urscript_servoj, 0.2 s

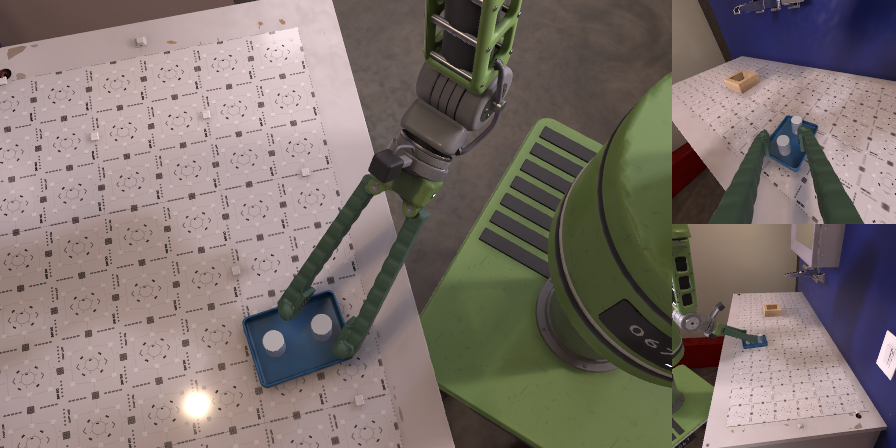R joints 81 50 137 107 55 -8, 381 -351 49, 80 -5 -59, -6 -100 0, 56. Torso joints 93. Camera 534 -245 889, -30 -17 -94, -53 85 1
servoj([1.4116, 0.8661, 2.3859, 1.8647, 0.9624, -0.1342])
rq_move(153)
set_torso([0.093])

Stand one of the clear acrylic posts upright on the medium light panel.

servoj([1.4077, 0.8695, 2.3861, 1.8735, 0.9641, -0.1387])
rq_move(224)
